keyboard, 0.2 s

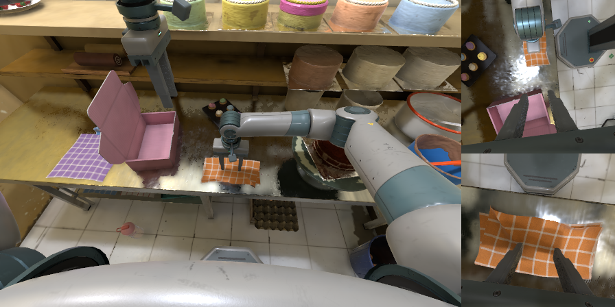R 3 643 384, 0 100 0, -100 0 9, 63. L -166 289 394, 0 100 0, -5 0 -100, 40. Base. Head 3 54. Camera 672, 0 81 58, 100 0 0

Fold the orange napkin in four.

R> a1 f7
